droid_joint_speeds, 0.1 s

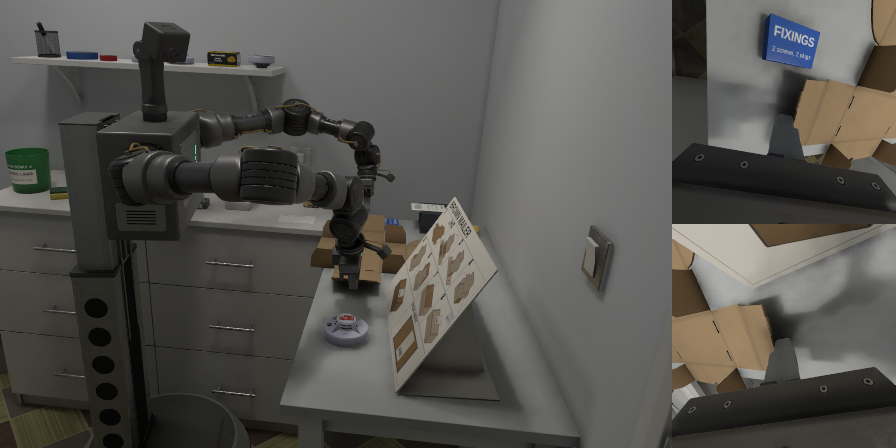R joints 106 40 -119 102 -47 11 -15, 566 -224 36, 13 35 -93, -18 -91 -37, 0. L joints 99 28 -120 53 -61 41 -67, 666 302 37, 0 -38 -93, -17 -91 37, 0. Torso joints 722. Base. Camera 415 -1417 628, 8 94 -34, 100 -7 4

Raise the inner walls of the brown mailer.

[-0.02, 0.17, 0.27, 0.00, 0.23, 0.27, 0.06, 1.00, 0.06, 0.03, 0.16, -0.07, -0.07, 0.54, 0.04, 1.00, 0.000, 0.000, 0.000, 0.00]
